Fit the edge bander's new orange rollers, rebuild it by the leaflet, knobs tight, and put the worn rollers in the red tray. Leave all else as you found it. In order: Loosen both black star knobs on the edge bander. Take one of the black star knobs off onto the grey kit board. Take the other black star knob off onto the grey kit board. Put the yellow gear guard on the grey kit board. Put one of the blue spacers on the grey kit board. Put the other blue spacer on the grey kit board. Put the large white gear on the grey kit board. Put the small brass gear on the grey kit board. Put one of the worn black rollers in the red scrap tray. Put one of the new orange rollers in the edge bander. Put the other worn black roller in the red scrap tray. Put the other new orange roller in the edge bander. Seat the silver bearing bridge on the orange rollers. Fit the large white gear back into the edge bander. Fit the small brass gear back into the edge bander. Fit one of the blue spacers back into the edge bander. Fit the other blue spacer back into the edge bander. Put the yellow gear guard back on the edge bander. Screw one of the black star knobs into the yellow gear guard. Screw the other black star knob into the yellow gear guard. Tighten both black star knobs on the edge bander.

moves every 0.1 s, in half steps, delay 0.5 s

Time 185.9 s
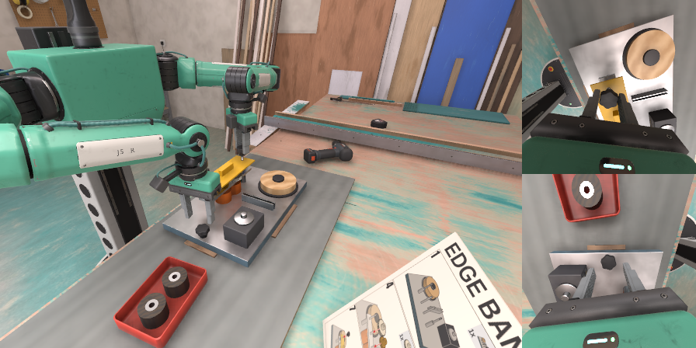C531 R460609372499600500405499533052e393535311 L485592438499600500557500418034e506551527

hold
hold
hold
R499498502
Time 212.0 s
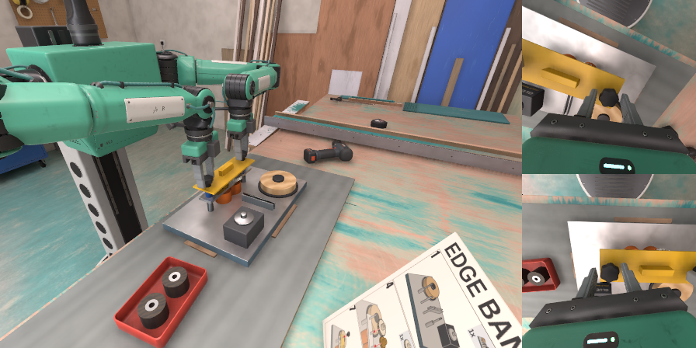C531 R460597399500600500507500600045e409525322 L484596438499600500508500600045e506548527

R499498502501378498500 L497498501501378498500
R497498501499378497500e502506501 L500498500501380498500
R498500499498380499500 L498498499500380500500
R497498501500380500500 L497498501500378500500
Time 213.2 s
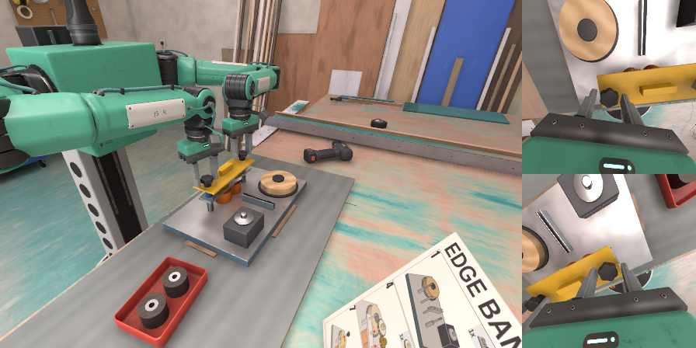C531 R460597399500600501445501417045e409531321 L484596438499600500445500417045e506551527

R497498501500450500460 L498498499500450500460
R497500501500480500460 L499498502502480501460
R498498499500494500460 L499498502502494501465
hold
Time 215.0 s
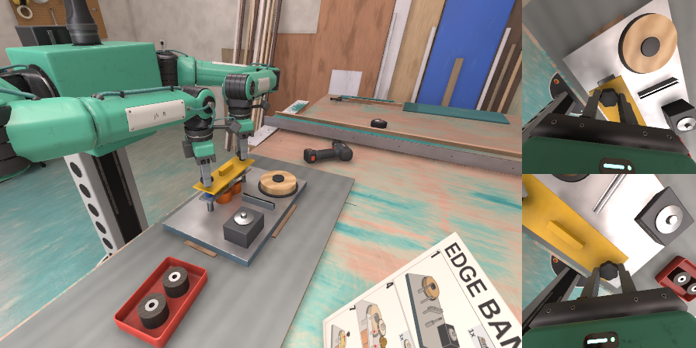C531 R460597399500600501517501401034e409531321 L484596438499600500517500402034e506552527

R498500496499622502500 L499500502500622500500
R496500495499622502500e501488503 L499500502500622500500
R496500495499622502500 L499500502500622500500
R494500494499622502500 L499500502500624500500
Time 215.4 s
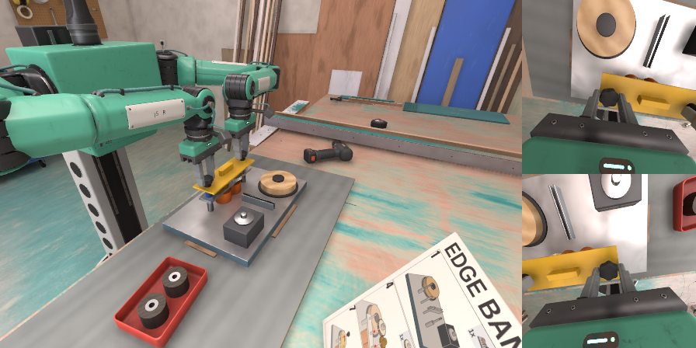C531 R460597399500600501435501424034e409530322 L484596438500600500435500424034e506550527

R494500494499622502500e498494499 L499500502500624500500
R491500495501622503500e499490502 L499500502500622500500
R491500495501622503500e499490502 L499500502500624500500
R490500497500622504500e500494500 L497500501500624500500
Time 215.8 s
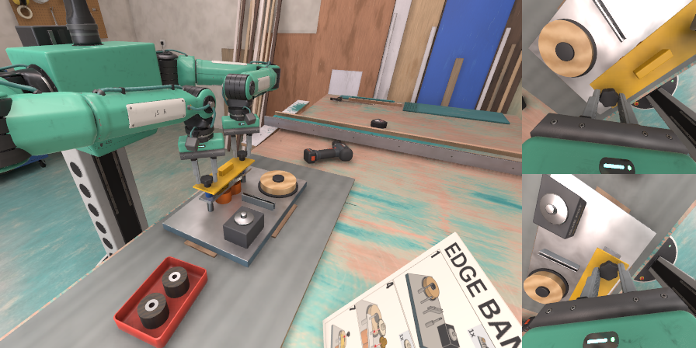C531 R461597400500600501400500501034e409528322 L484596438500600500400500501034e506550527

R490500497501622505500e500496500 L497500501501622498500
R489500498502622504500e498494499 L497500501501622498500
R489500498502622504500e497492498 L497500501498624499500
R488500500503622502500 L497500501500624500500
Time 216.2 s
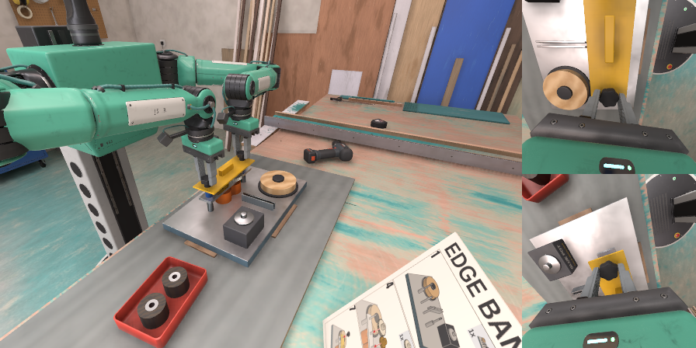C531 R461597399501600501438500578034e409526322 L484596438499600500437500578034e506549527

R490500501503620502500 L497500501500624500500
R490500501503620502500 L497500501498622499500e500492500
R492500502503622502500e497492498 L497500501498622499500
R492500502502616501500 L497500501500616500500
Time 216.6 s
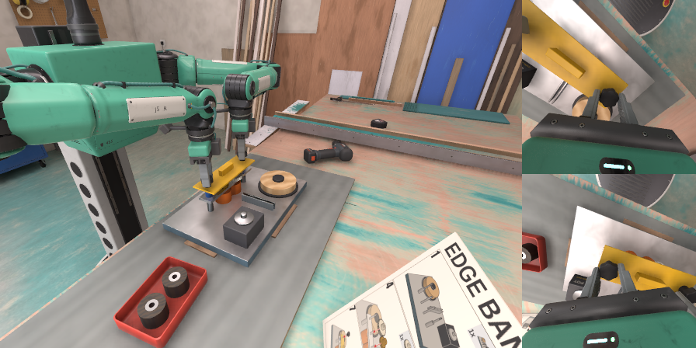C531 R461597399501600500520500598034e410524323 L484596438499600500520500598034e506548527

R494500503502584501500 L497500501500586500500
R494498503500548500514 L497500501500548500514
R494498503500520500511 L497498501500520500511
hold
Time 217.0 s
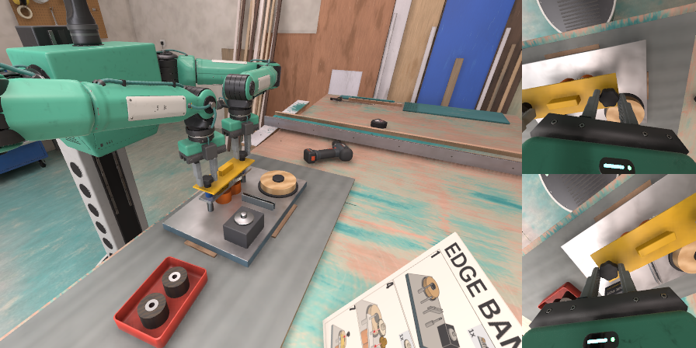C531 R461597398500600500588500547034e409522323 L484596438500600500588500547034e506547527

hold
L500500500500500500500
hold
hold
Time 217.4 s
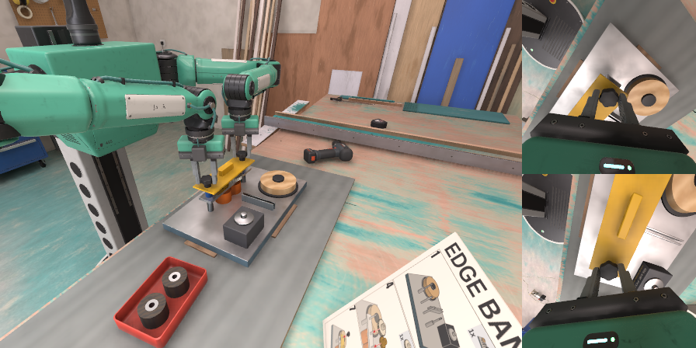C531 R460597399499600500600501496047e409521323 L484596438500600500600500496048e506547527

hold
R497498501501452498500 L497498501500452500500
R497500501501404498500e499510497 L497498501500402500500
R498500499500382500500 L497498501500380500500
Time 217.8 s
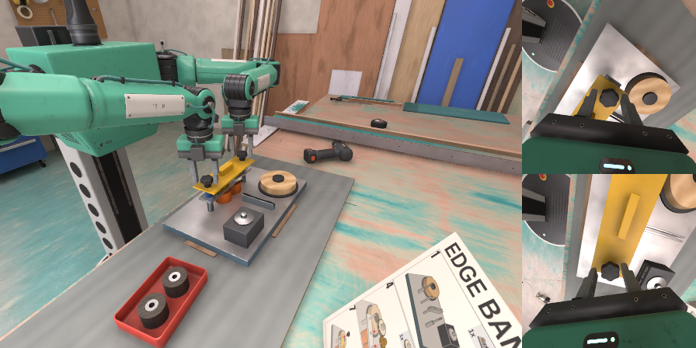C531 R460597399499600500600501495045e409521323 L484596438500600500600500495045e506547527

R498498499500378500500 L498498499500378500500
R497498501500378500500e501512498 L498498499500378500500
R497500501500378500500 L497498498500380500500
R499498502500378500500e502508501 L496498500500380500500e498500499
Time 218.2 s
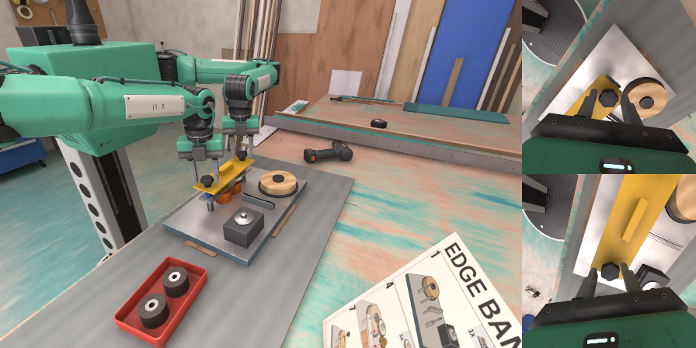C531 R460597399500600501596500528045e409522323 L484596438500600500596500528045e506547527

R497498501500380500500 L497498501500378500500
R497498501499378497500 L499498502500378500500
R497500501501378498500e499512497 L497498501500378500500
R498500499500380500500 L497498501500378500500
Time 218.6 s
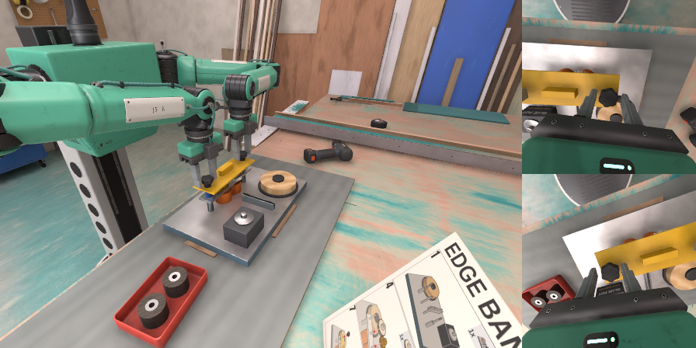C531 R460597399499600501540499592045e409525322 L484596438500600500540500592045e506548527

R498498499498380499500e502504501 L498498499500378500500
R497498501498378499500 L498500499500380500500e500502496
R497498501500378500500 L497498501500380500500
R497498501500378500500e501510498 L497496501500378500500
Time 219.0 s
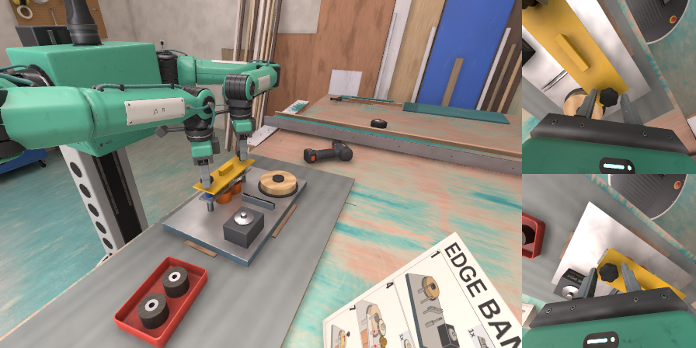C531 R460597399500600501454499589045e409527322 L484596438500600500455500589045e506549527

R498498499501380498500 L497498501500378500500
R498500499501380498500 L498498499501378498500
R497500501500378500500e499508497 L497500501500380500500
R498498499498378499500 L498498499500380500500
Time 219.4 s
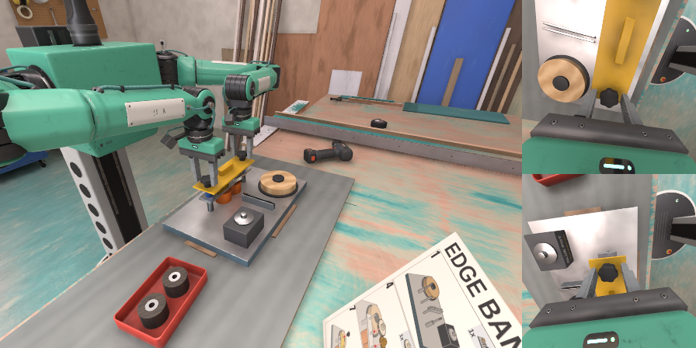C531 R460597399499600501402499522045e409528322 L484596438499600500403499523045e506549527

R499498502499378497500e500504500 L497498501500378500500e500504500
R497498501501378498500 L497498501500378500500
R498498499500378500500 L497498501500378500500
R498500499500380500500e502506501 L498500499502378501500e500504496
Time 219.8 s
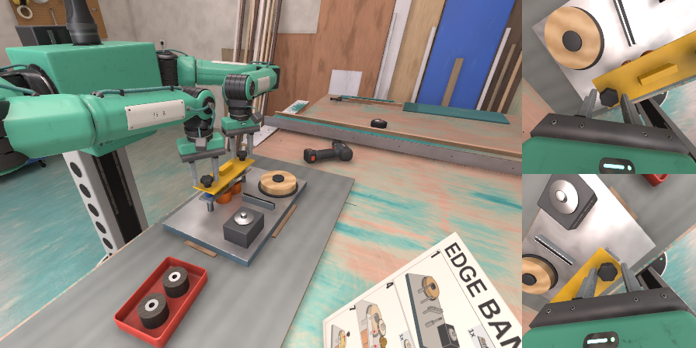C531 R460597399499600501421500439045e409530321 L484596438500600500421500439045e506551527

R497500501500386500500 L498498499502384501500
R497498501500416500500 L497498501500416500500
R497498501500452500460 L497498501501452498460
R497498501501478498460 L497498501501480498460
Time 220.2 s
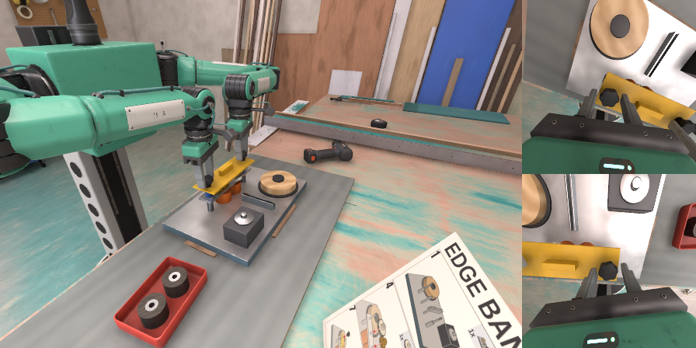C531 R460597399500600501497501400045e409531321 L484596438500600500496500400045e506552527

R497498501501494498460 L497498501500494500465
R497500501500500500500
hold
hold
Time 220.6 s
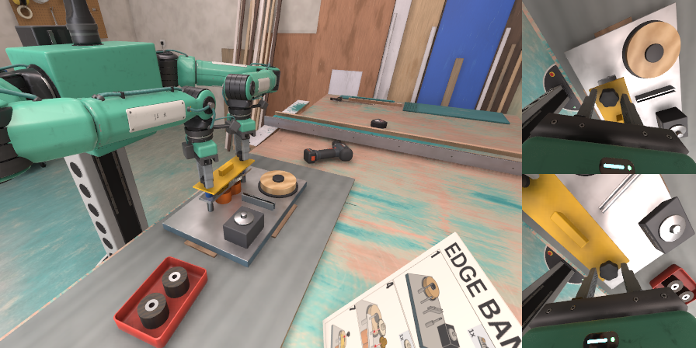C531 R460597399499600501555501417041e409532321 L484596438500600500555500417036e506552527

R497500501500548500500e500498500 L497498501500548500500
R497500501500596500500 L497498501500596500500
R497500501500616500500e500496500 L497500501500618500500
R498500499500618500500 L497500501500618500500
R498500499500620500500e500496500 L497500501500618500500
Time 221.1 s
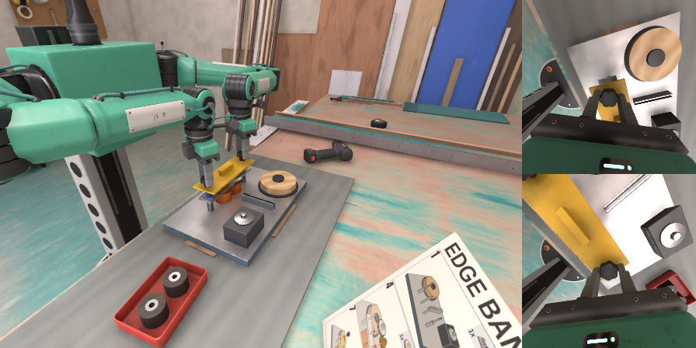C531 R460597399500600501558501418034e409532321 L484596438500600500558500418034e506552527

R499500497500620500500 L497500501500618500500
R498500496502618501500e500492500 L497500501500620500500e503490499
R498500496502618501500 L497498501500620500500
R498500496500620500500 L497498501500618500500
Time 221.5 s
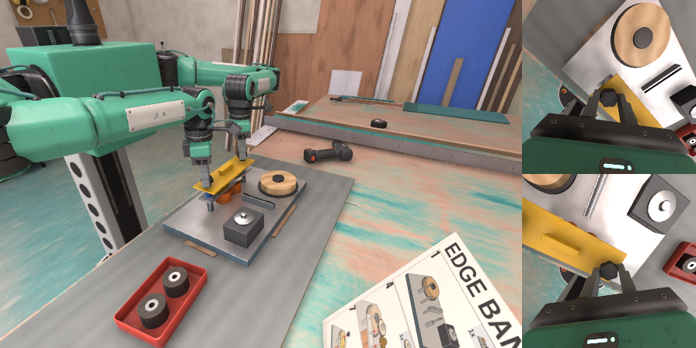C531 R460597399500600501497501400034e409531321 L484596438499600500496500400034e506552527

R496500495499620502500e498492499 L497498501500618500500
R496500495499618502500 L497500501500618500500
R494500494499618502500 L497500501500618500500
R494500494499618502500 L499500502500618500500
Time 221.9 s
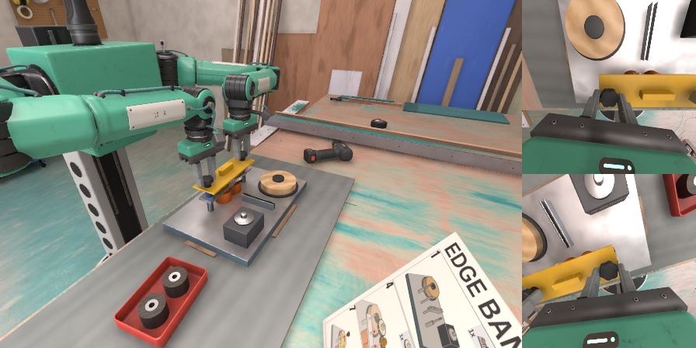C531 R460597399500600501422500437034e409529322 L484596438500600500422500438034e506550527

R492500493498618503500e502492504 L499500502500618500500
R491500495498620503500e502488504 L499500502500618500500
R491500495500620504500e498490499 L499500502500620500500
R490500497501618503500e498494499 L499500502500618500500
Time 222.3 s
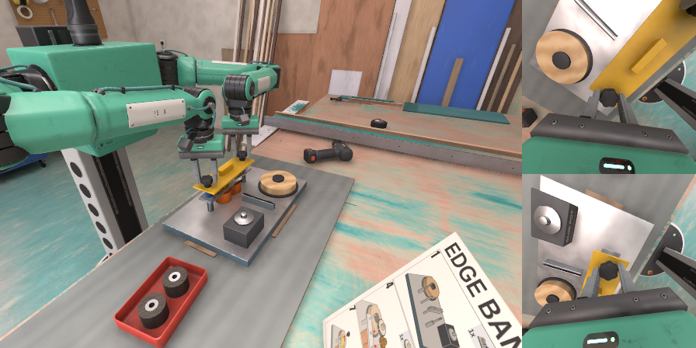C531 R461597400500600502402500518034e409528322 L484596438500600500402500518034e506550527

R490500497501618503500e498492499 L499500502500618500500
R489500498502616504500e498496499 L499500502500616500500
R489498498502610504500e498498499 L499500502498610499500
R488498500502598504500e498498499 L497500501498596499500
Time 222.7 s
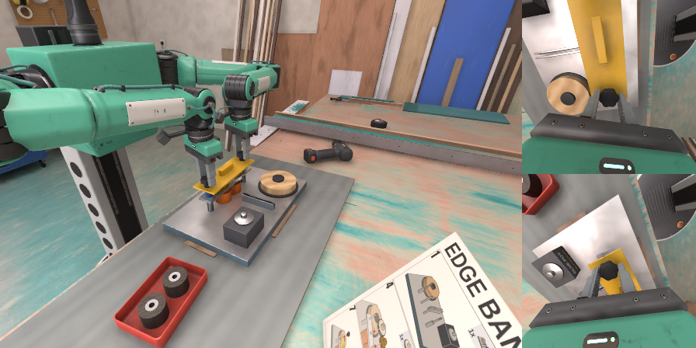C531 R461597399501600501449500586034e409526322 L484596438499600500449500586034e506549527

R490498501503582502500e497496498 L497500501498582499500
R490498501503564502500 L497500501500564500500
R493498500502548501500 L497500501500548500500
R494498499499528502500 L497500501500530500500
